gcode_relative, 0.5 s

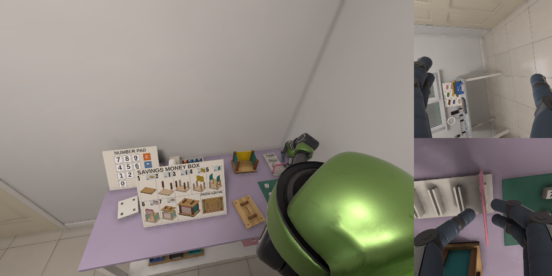R 352 -815 102, 0 0 -100, -89 47 0, 21, tips 0 -19 145, 12 19 146, -12 19 146. L 446 487 201, 72 53 -44, -36 -26 -90, 126, tips 0 75 145, 12 -74 147, -12 -74 147. Base. Head -35 40. Camera 102 -51 834, 63 -44 -64, -57 -82 0

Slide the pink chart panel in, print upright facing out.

T1 G91 G1 X0.2 Y-0.1 Z-5.2 A0.0 B0.0 C0.0 S14.2
T1 M100 (thumb) 0.0 5.9 0.1
T1 M100 (index) 0.0 -5.1 0.0
T1 M100 (middle) 0.0 -5.1 0.1
